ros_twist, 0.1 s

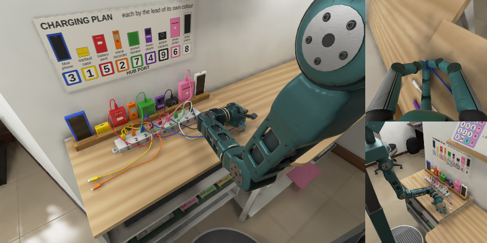R 394 -296 18, 1 -73 -68, -1 68 -73, 8, tips 0 -9 149, 12 7 151, -12 7 151. Base. Camera 10 283 592, 61 -42 -67, -55 -83 1

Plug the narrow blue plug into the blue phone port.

twist: {linear: {x: 0.002, y: -0.001, z: 0.079}, angular: {x: -0.07, y: -0.07, z: 0.00}}
gripper: {position: 0.000}
thumb: {thumb_x: 0.000, thumb_y: 0.000, thumb_z: 0.000}
index: {index_x: 0.000, index_y: 0.000, index_z: 0.000}
middle: {middle_x: 0.000, middle_y: 0.000, middle_z: 0.000}
cmd_vel: {linear: {x: 0.000, y: 0.000}, angular: {z: 0.00}}
